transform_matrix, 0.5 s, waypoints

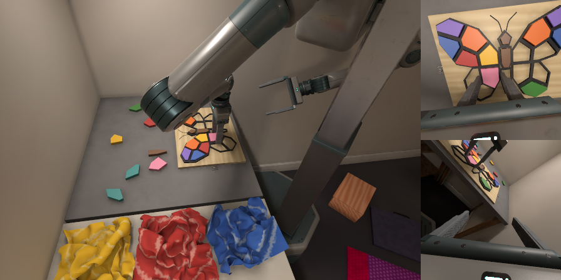R 233 -86 57, 74 54 -41, 65 -39 66, 128. L 278 245 18, 0 0 -100, 77 -63 0, 57. Base. Camera -126 853 691, 42 -59 -69, -78 -62 5
right matrix: -0.196 0.646 0.737 0.233 0.745 -0.390 0.540 -0.086 0.637 0.656 -0.405 0.057; gripper: 0.128
left matrix: 0.633 0.774 0.000 0.278 0.774 -0.633 0.001 0.245 0.000 -0.001 -1.000 0.018; gripper: 0.057
base: 0.000 0.000 0.000

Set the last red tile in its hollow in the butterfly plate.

right matrix: -0.196 0.646 0.738 0.233 0.746 -0.390 0.540 -0.085 0.637 0.656 -0.405 0.057
left matrix: 0.633 0.774 -0.001 0.281 0.774 -0.633 0.000 0.246 0.000 -0.001 -1.000 0.035; gripper: 0.052
